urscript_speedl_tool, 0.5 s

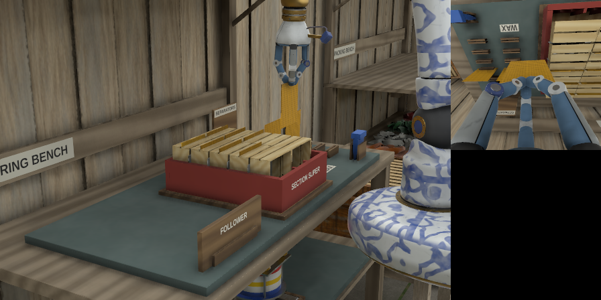R 163 251 1540, -2 100 5, -90 0 -44, 0, tips 0 -7 147, 7 3 146, -8 5 147. Base. Camera 1373, 0 27 96, 100 1 0

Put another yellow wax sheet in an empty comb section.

speedl(in_tool([0.119, 0.159, -0.011, -0.08, 0.04, 0.01]), a=5)
rq_move(255)
set_thumb([0.000, 0.000, 0.000])
set_index([0.000, 0.000, 0.000])
set_middle([0.000, 0.000, 0.000])
set_base([0.000, 0.000, 0.000])
